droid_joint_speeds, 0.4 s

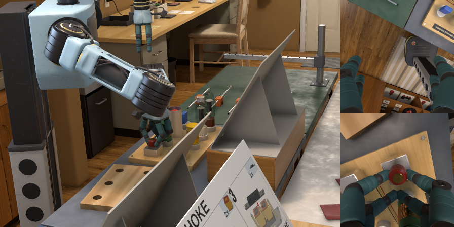R joints 65 30 -98 123 -120 85 141, 304 -53 61, 0 2 -100, -71 71 1, 18, tips 19 -16 129, 19 18 130, -19 4 126, -19 -5 126. L joints 89 110 -70 145 -74 99 -53, 271 334 284, 0 0 -100, 0 -100 0, 112, tips 19 66 131, 19 -66 131, -19 -66 131, -19 66 131. Torso joints 760. Base. Camera 343 -1697 754, 0 94 -34, 100 -2 -5

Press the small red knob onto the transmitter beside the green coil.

[0.03, 0.01, 0.04, 0.06, 0.04, 0.05, 0.03, 0.97, 0.000, 0.000, 0.000, 0.000, 0.000, 0.000, 0.000, 0.000, 0.000, 0.000, 0.000, 0.000, 0.01, 0.03, 0.00, 0.02, 0.00, 0.00, -0.01, 0.00, 0.000, 0.000, 0.000, 0.000, 0.000, 0.000, 0.000, 0.000, 0.000, 0.000, 0.000, 0.000, 0.002, 0.000, 0.000, 0.000]
